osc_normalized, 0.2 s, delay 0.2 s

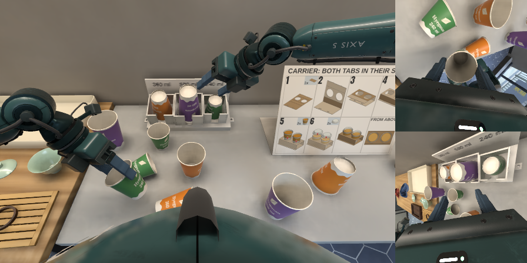R 546 -40 241, 36 55 -75, 24 -83 -50, 64. L 323 184 161, -8 -45 -89, -32 -83 45, 68. Base. Head 0 49. Camera 108 0 553, 66 0 -75, 0 -100 0

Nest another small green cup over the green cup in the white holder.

[-0.121, -0.115, 0.045, 0.223, 0.083, 0.008, -0.17, 0.075, -0.181, 0.101, -0.214, 0.061, 0.069, -0.23, 0.000, 0.000, 0.000, 0.000, 0.000]
